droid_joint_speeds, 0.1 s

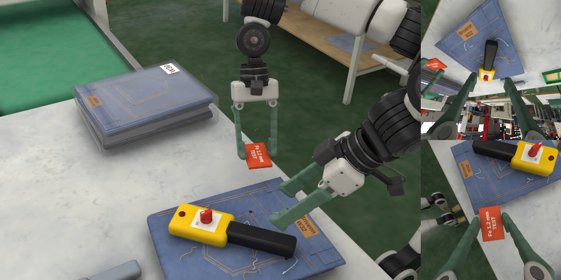R joints 150 63 -102 120 -69 19 82, 535 -301 95, 13 38 -92, 94 -34 0, 54. L joints 142 12 -84 99 -70 -7 -47, 630 -69 173, 40 -42 -81, 72 69 0, 68. Torso joints 300. Camera 1006 360 726, -38 -71 -60, -88 47 0

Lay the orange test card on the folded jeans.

[-0.16, -0.54, 0.13, -0.17, 0.14, -0.03, 0.10, 0.65, 0.01, 0.00, 0.00, 0.02, -0.01, 0.00, 0.02, 0.45, 0.000]
